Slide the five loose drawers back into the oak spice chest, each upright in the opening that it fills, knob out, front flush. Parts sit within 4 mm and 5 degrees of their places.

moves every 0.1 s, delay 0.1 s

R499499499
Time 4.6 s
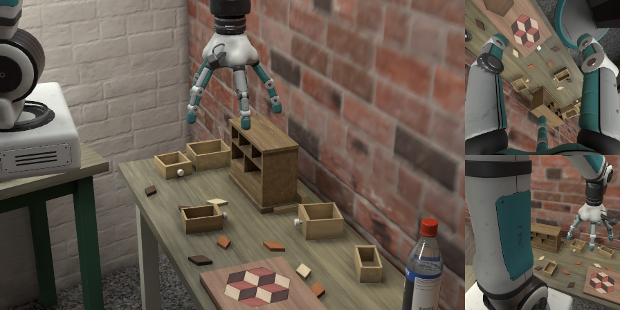C524 R499623585500600500468500595158t500410647i585472647m553573647r447573647l415472647e410510576

Ri502499499l498499499
Ri510497495l490497495
Ri519494489l481494489
Ri518494489l482494489
Ri516495489l484495489
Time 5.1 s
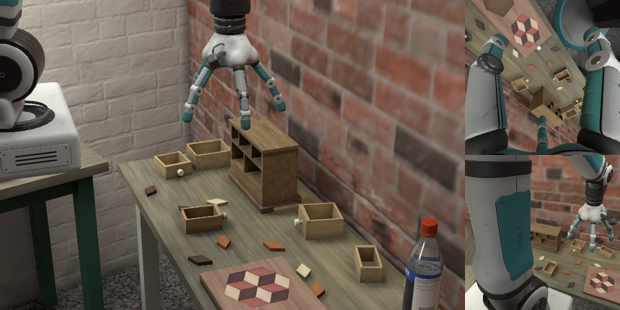C524 R498623585500600500468500595158t500410647i600467639m553573647r447573647l400467639e410510576

Ri512496490l488496490
hold
Ri505499496l495499496
hold
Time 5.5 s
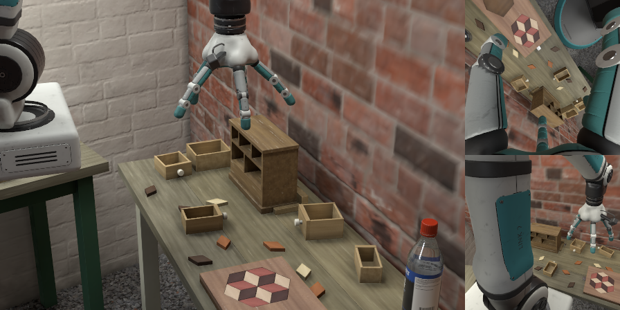C524 R498623585500600500468500595158t500410647i612464629m553573647r447573647l388464629e410510576

R500500499500505500500t500504500i501500500m498497500r502497500l499500500
R500500499500512500500t500507500m496494500r504494500
R499499499500512500500t500510500m494492500r506492500
R499499499500506500500t500511500m494491500r506491500
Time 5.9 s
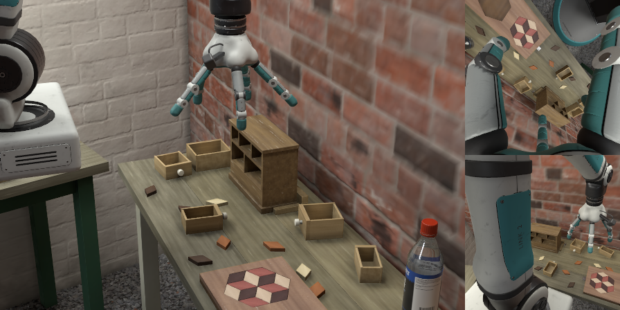C524 R499623585500600500480500598150t500417647i613464629m549567647r451567647l387464629e410510576

Rt500509500m494491500r506491500
Rt500507500m494491500r506491500
Rt500505500m493491500r507491500
Rt500505500m493491500r507491500
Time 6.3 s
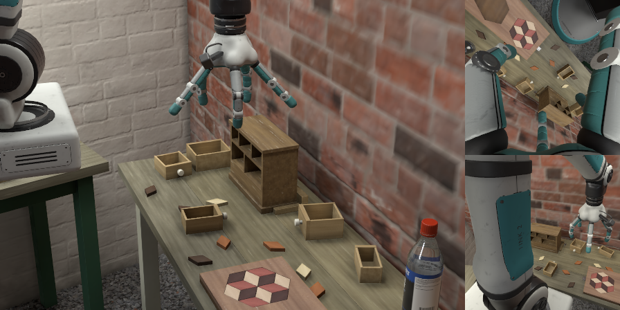C524 R499623585500600500482500598126t500427647i613464629m541556647r459556647l387464629e410510576

Rt500506500m493491500r507491500
R499499499t500507500m493491500r507491500
Rt500508500m493491500r507491500
Rt500508500m493491500r507491500
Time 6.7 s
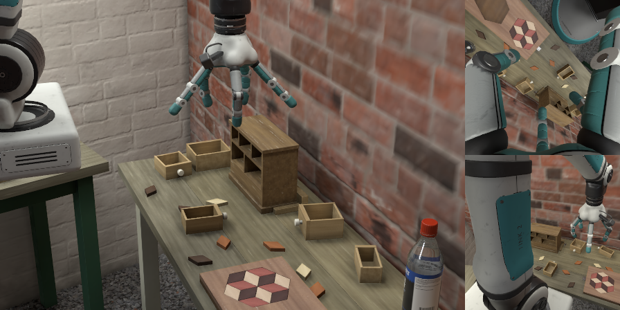C524 R498623585500600500482500598103t500435647i613464629m533546647r467546647l387464629e410510576

Rt500509500m493490500r507490500
R499499499t500509500m493490500r507490500
Rt500509500m493490500r507490500
Rt500509500m493490500r507490500 B501501500
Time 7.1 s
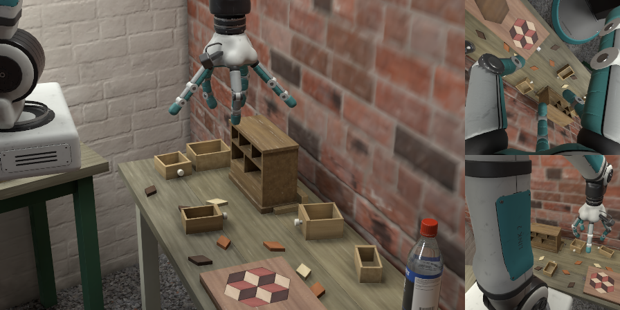C524 R498623585500600500482500598078t500446647i613464629m525535647r475535647l387464629e410510576

Rt500510500m493490500r507490500 B505509500
Rt500511500m495493500r505493500 B512521500
Rt500511499m496495499r504495499 B517528500
Rt500511499m497496499r503496499 B515525500
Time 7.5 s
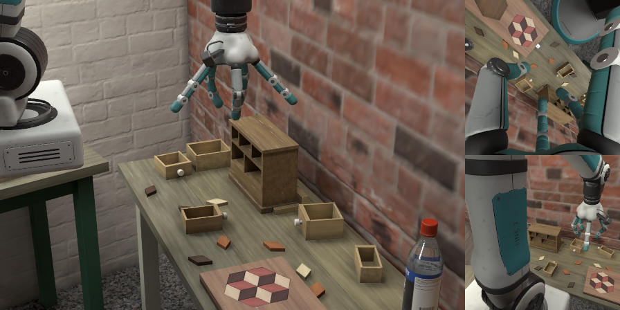C524 R500622592500600500482500598054t500459647i613464629m519526647r481526647l387464629e412510584

Rt500511500
Rt500502499
Rt500509497i498500502m494492497r506492497l502500502
Rt500502500i500499500m500500501r500500501l500499500
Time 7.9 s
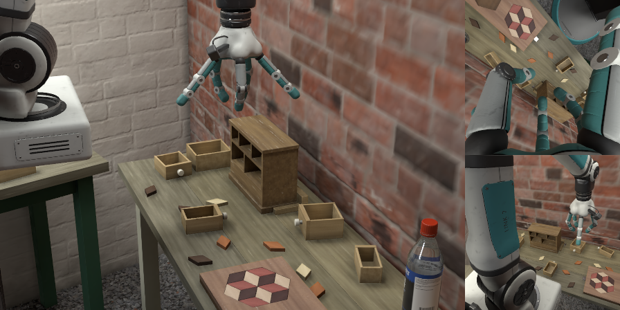C524 R501622596500600500482500598043t500467646i613464629m516522646r484522646l387464629e412510588

Rm501501501r499501501
Rt500501502i501500499l499500499
Rt500505498i500501500m498497498r502497498l500501500
Rt500502500i501500499m501501500r499501500l499500499
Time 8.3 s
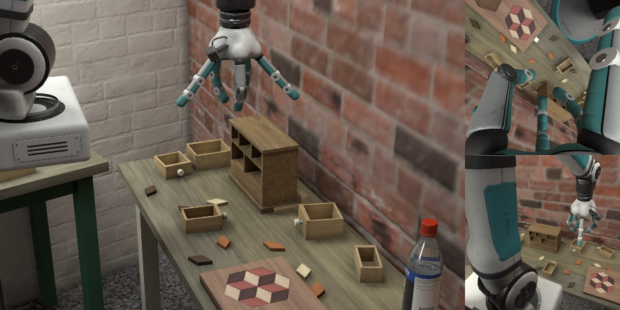C524 R501623596500600500482500598040t500471646i611464630m516522646r484522646l389464630e412510588

hold
Ri503499497l497499497
hold
R499504499e500505500
R499512499e500512500
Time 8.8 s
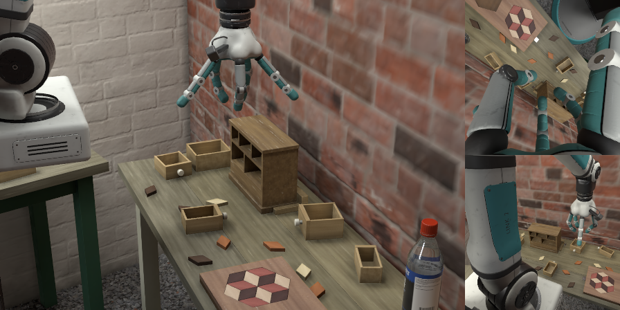C524 R501623596500600500482500598041t500471646i611464631m517523647r483523647l389464631e412511588

R499520499e501519500
R500524499e502522500
R500525499e502522500
R499522499e501521500
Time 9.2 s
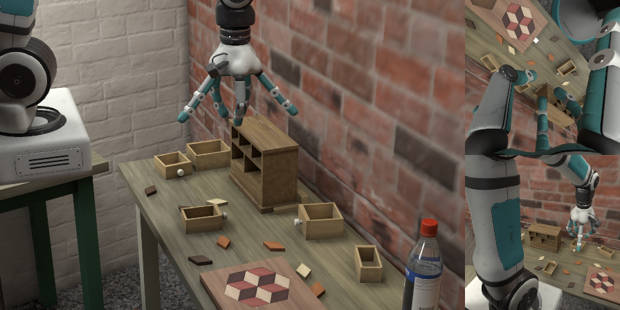C524 R501633596500600500482500598042t500471646i611464631m517523647r483523647l389464631e413520588

R499520500e500520500
R499519500e499520500
R500516499e498520500
R500509499e496517500
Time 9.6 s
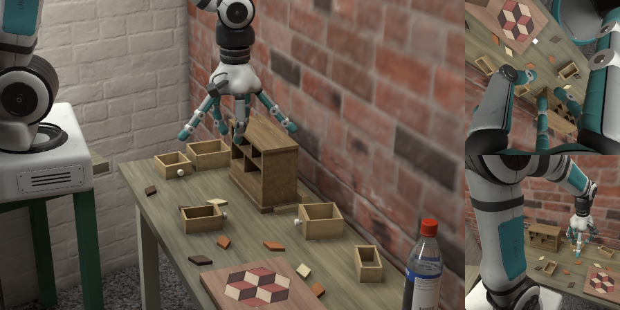C524 R501642596500600500482500598042t500471646i611464631m517523647r483523647l389464631e413529588

hold
hold
hold
hold
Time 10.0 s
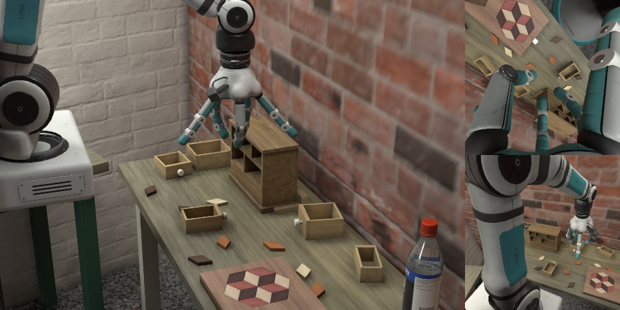C524 R501642596500600500482500598042t500471646i611464631m517523647r483523647l389464631e412531588

hold
R504506502500506500500t500503500i502499498m498497500r502497500l498499498
R510513505500514501500t500507500m496494500r504494500
R519523510501522502500t500510500m494492500r506492500
R526531514501529503500t500503499i501500499m498497499r502497499l499500499
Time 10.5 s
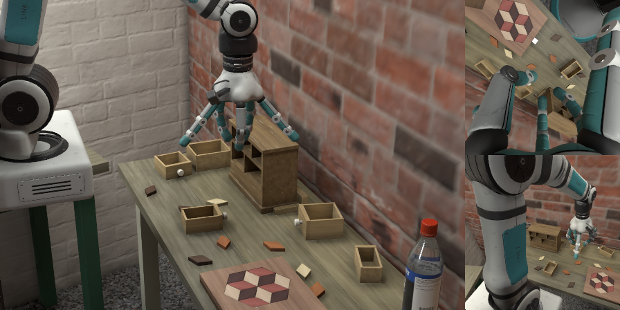C524 R504646598499600500495500600034t500476647i612464630m515520647r485520647l388464630e420532589

R532538517501535503500t500511495i498501502m493491495r507491495l502501502
R536542519502539503500t500501500i501500499m499498500r501498500l499500499
R537544520502542503500t500503499i501500499m498498499r502498499l499500499
R536545520502544502500t500508496i499500501m495494496r505494496l501500501
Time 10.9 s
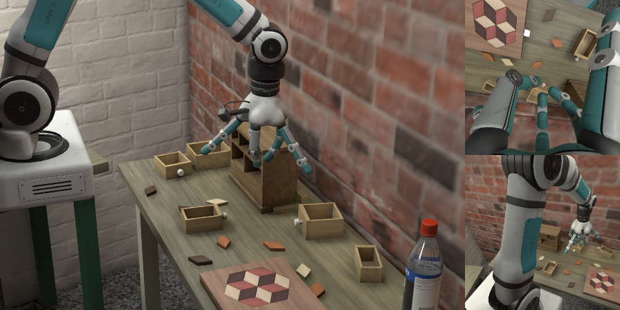C524 R518663606494600504547500588018t500483645i611464631m510514645r490514645l389464631e444542593

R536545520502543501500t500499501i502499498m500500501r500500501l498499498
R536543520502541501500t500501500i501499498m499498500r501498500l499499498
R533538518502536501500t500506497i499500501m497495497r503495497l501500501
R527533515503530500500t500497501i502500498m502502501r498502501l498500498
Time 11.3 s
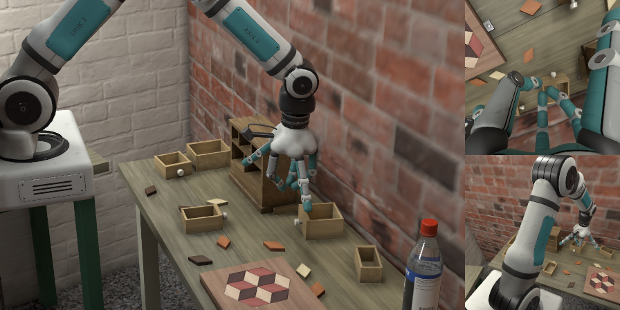C524 R534683615494599509590501544015t500485644i610464631m509512645r491512645l389464631e462556597

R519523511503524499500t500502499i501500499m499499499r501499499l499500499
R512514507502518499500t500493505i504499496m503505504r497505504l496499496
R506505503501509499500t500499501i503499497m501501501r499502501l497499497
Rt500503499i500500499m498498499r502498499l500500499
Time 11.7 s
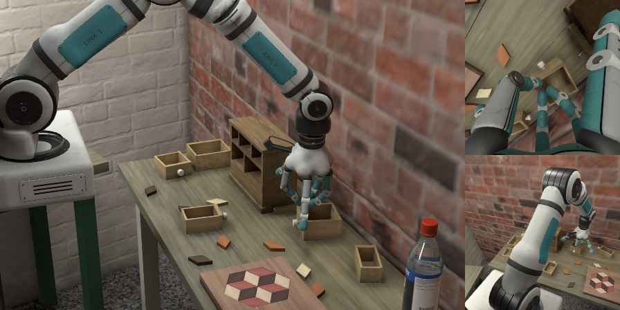C524 R541692620497599513599501514015t500485645i609465633m509512645r491512645l391465633e467563598

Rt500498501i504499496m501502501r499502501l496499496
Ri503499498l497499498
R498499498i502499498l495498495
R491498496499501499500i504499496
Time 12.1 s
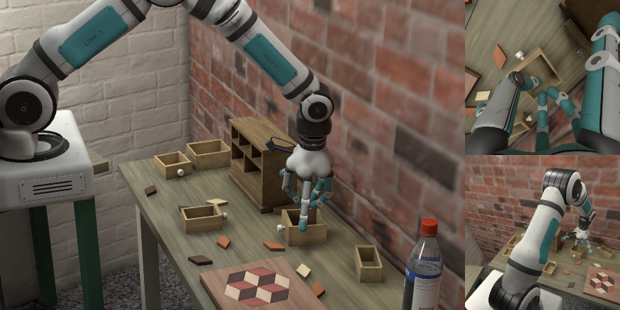C524 R542692620498599513599500513018t500483646i610465632m510514646r490514646l390465632e467562598

R483497493497501497500t500497501i503499497m502502501r498502501
R477500491494501492500t500494500m504505500r496505500
R475505490493501486500t500491500m505507500r495507500
R476507495494500482500t500491500m506508500r495508500
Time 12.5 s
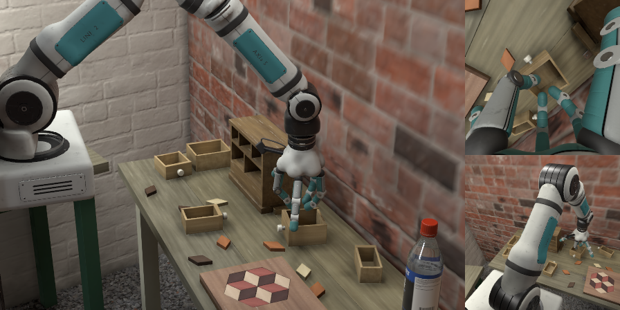C524 R535692617507599507599492512026t500479647i612464630m512517646r488517646l388463629e460555599

R480505501497500481500
R488502503500500488500
Rm501501500r499501500
R500499499
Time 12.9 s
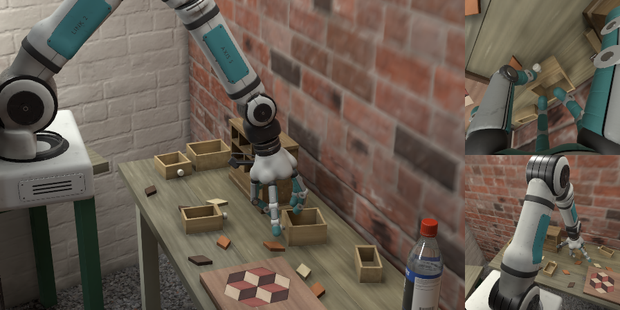C524 R528694617528596504595472512042t500471647i612464629m517523647r484523646l388463629e455550600

hold
R499500499
R499505500
R500511500499499500500
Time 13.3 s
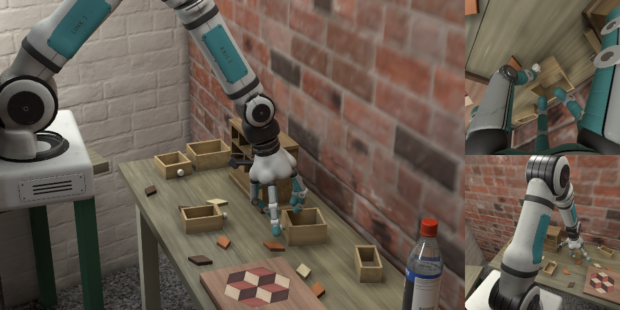C524 R528695617527596504595472512042t500471647i612464629m517523646r483523646l388463629e455551600

R500516499
R499517499t500502500m499499500r501499500
R499516500t500505500m497496500r502496500
R499513500t500505500
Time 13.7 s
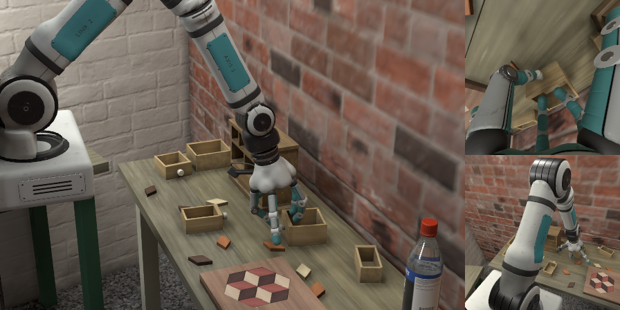C524 R528702617527596504595473513040t500472647i612464629m517523646r484523646l388463629e460555602

R500507499t500505500m497496500r503496500
Rt500505500m497496500r503496500
Rt500501500m497496500r503496500
Rt500504497m498497498r502497498l500500501
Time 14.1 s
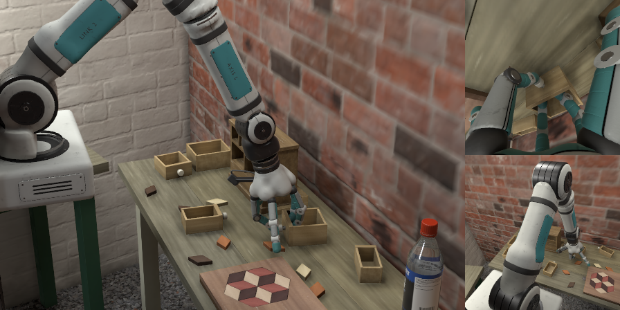C524 R529704617527596504595473514031t500477647i612464629m514519647r486519647l388463629e461556602

Rt500512493i495501504m494492494r506492494l504501504
Rt500518490i494502505m491488492r508488492l506502505
R499498500t500519490i494502505m491487492r509487492l507503507
R499491500t500520488i494502505m491485491r509485491l507503506
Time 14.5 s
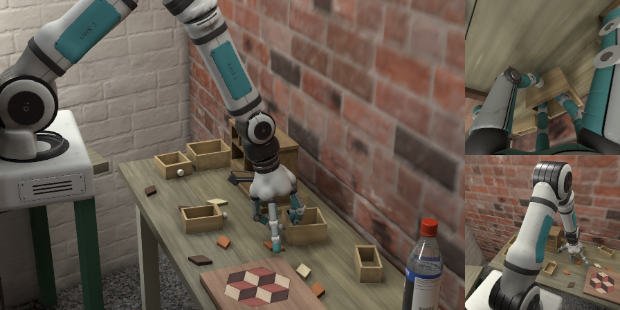C524 R529705617527596504595473514026t500479646i608465633m512518645r488518645l393465634e461556602

R498482499500500499500t500520488i494502505l505502504
R492473500499499498500i494502504
R483469502499497498500i494502504l503501502
R466476506499494500500i494502504
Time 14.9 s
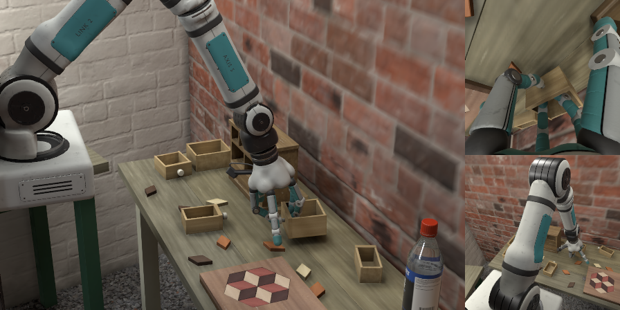C524 R526696617529596503595471515026t500479645i601467638m511517645r488517645l398467639e453549601

R450487509499492503500i493502504m492485491l502500501
R443494513499492504500i493502504l503501501
R443496518499492503500i493502504r508485491l503501502
R446497527500492503500i494502503l504501502
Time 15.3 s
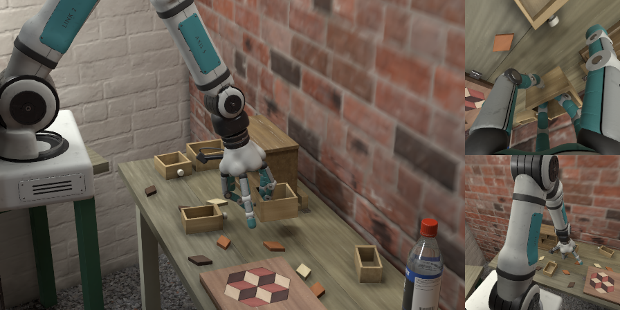C524 R506691622525597504593475526026t500479645i594469643m512517645r488517645l402468641e441541602

R451497536501493503500t500519489m493485491l505502503
R458497544501494502500
R465497550502495502500
R470498554502497502500r507485491l503501501
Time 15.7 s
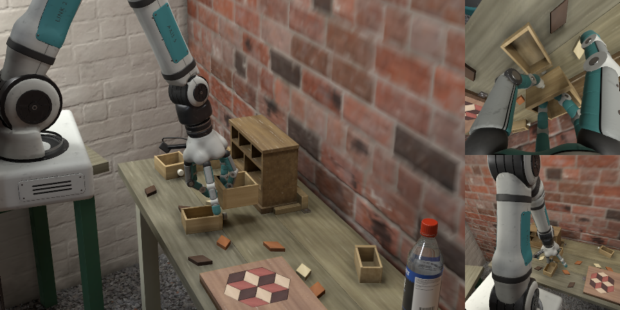C524 R486690638522597507591477535025t500479646i589471645m512517645r488517645l406470643e432539609

R475498556502498502500
R477498556502497501500
R481497552t500520488l502500501
R493498544501499500500
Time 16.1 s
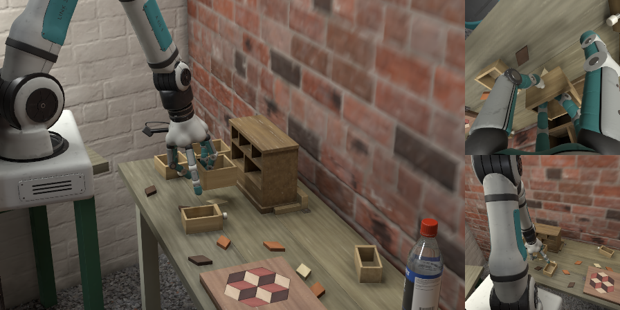C524 R475689662520598509590478538025t500479646i589471645m512517645r488517645l409471644e427541619

R505500533
R512501520
R514500510501501499500
R509499503
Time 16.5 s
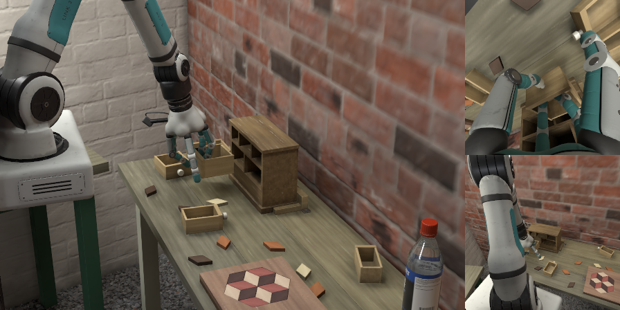C524 R477690674520598509590478538025t500479645i589471645m512517645r488517645l411471645e430544624

Rm494484491r507484491
hold
hold
R503500502500501499500
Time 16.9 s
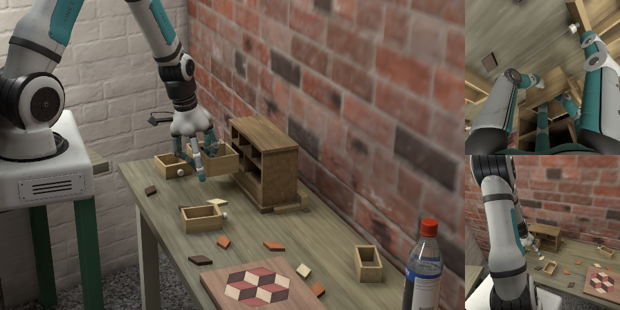C524 R479690675520597510590478537025t500479646i589471645m512517645r488517645l411471645e430544624

R506500504499502498500
R507500504
R509499503
R513499503
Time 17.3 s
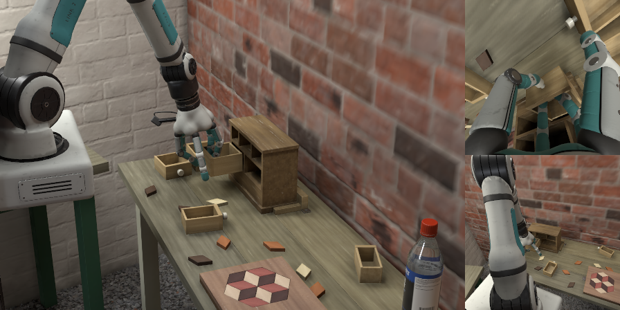C524 R482690677522597508590477536025t500479646i589471645m512517645r488517645l411471645e431546626

R517498506r506484491
R519498508
R517499507t500524486m494487492r505486492
R510498503
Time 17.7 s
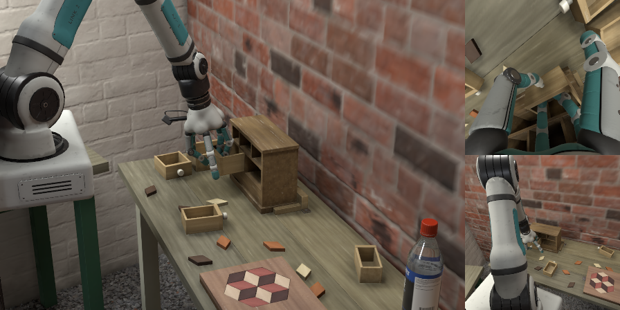C524 R489690680522597508590477536025t500478646i589471645m512515644r488515645l411471645e435548627

hold
Rm495486492
hold
Rt500518490m496489494r504489494
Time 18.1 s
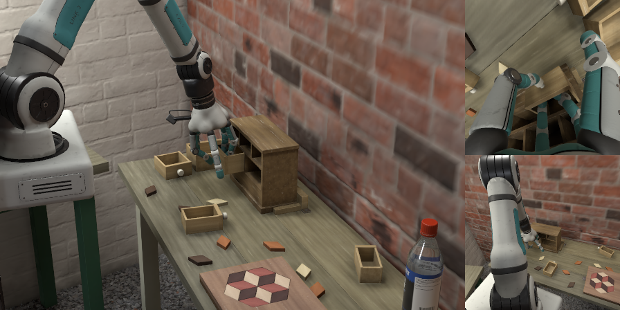C524 R490690680522597508590477536025t500478646i589471645m512516645r488516645l411471645e435548628

Rt500506497m499496498r502496498
R500499499t500499500m500501500r499500500
hold
Rm501500500r499500500
R500498499t500500499m501500500r499501500
Rt500498500m502502500r498502500
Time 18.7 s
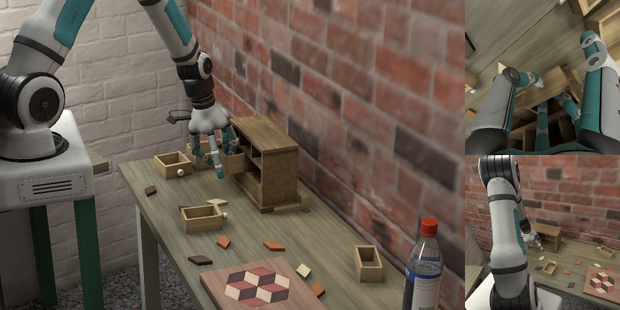C524 R490690680522597508590476536029t500476646i589471645m512517645r487517645l411471645e435548628

R499492499t500498499
R497487498500500499500t500499500i524492484m501501501r500501501l477493484
R496484498500500498500t500499500m498497501r503497501
R494485497500501498500m496494501r505494501
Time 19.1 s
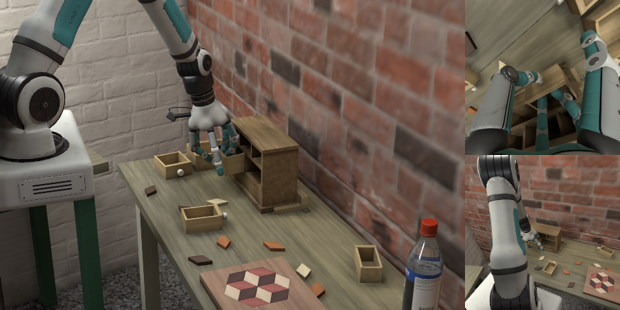C524 R490687680523597508590476536033t500474646i600467639m514519646r486519646l401468640e433546625

R485491494t500504499i507498494m499498499r501498499
R476497491501500499500t500515494i499500501m494492494r506492494l501500501
R473503490t500502500i501500499m499499500r501499500l498499499
R476508490501500499500t500501502m499499502r501499502
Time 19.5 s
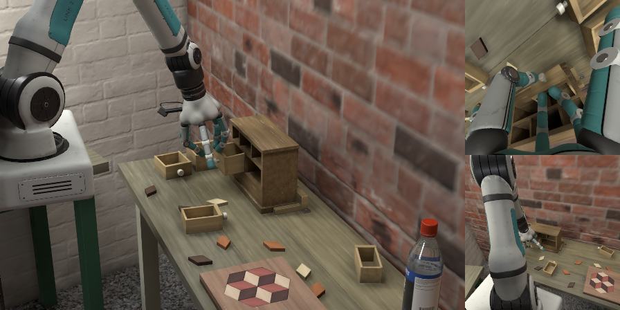C524 R482684677525596509590473535018t500482643i612464630m510513643r491513644l389464631e428542623

R484514493t500500504
R491517497t500502501m499498501r501499501
R498517499t500505500
R503514500501501500500t500504498i501500499m498497498r502497498l501500501
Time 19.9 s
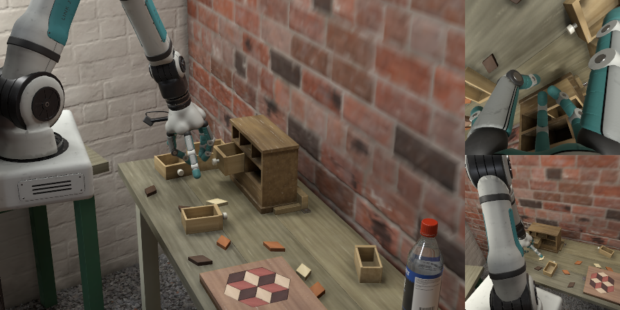C524 R477690676526596509590473535018t500481646i611464631m510513647r491513647l387463629e429545626

R508508502t500512494i499500501m494492494r507491494l504501504
R512501503501500498500t500501500i501499498m500500501r500499500l501500500
R513496504t500502500i501499498m499499500r501499500
R512495503500500498500t500505497i499500501m496496497r504496497l502501501
